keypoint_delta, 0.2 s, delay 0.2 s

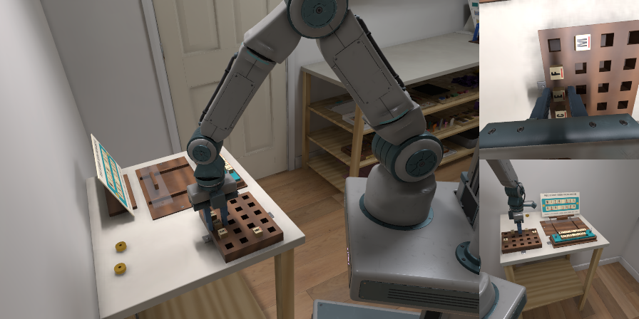R -105 572 662, 0 100 0, 91 0 41, 29. Base. Camera 615, -4 51 86, 100 8 0

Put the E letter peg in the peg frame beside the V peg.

R500495500527501512474501488 B500500500
